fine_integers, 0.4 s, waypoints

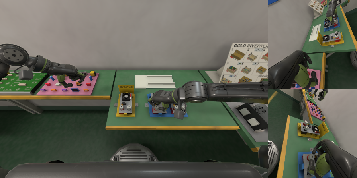R 339 -126 48, -1 -1 -100, 57 82 -1, 11, tips 17 29 107, 18 64 108, 6 45 63, -10 42 56, -22 42 51. L 421 303 149, 0 0 -100, -57 82 0, 15, tips 17 -26 106, 17 -68 108, 6 -44 74, -10 -40 66, -21 -39 60. Base. Head 0 50. Camera 98 1 497, 64 0 -77, 0 -100 0
33930,-12623,4822,-9319,-29956,104,1082,1701,2857,10697,1804,6424,10808,629,4453,6277,-1043,4215,5639,-2185,4158,5131,42055,30312,14858,9388,-29947,9,1463,1707,-2609,10620,1734,-6791,10762,637,-4352,7374,-976,-4039,6633,-2133,-3920,5972,0,0,0,-15,8724

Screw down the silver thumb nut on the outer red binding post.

34089,-12415,4818,-1422,-31388,35,1211,1705,2696,10707,1789,6619,10809,629,4237,7071,-1043,4113,6203,-2138,3999,5588,42068,30297,14848,9385,-29941,13,1507,1701,-2604,10620,1696,-6824,10809,638,-4364,7356,-980,-4049,6633,-2077,-3900,5923,1,-10,2,-20,8724
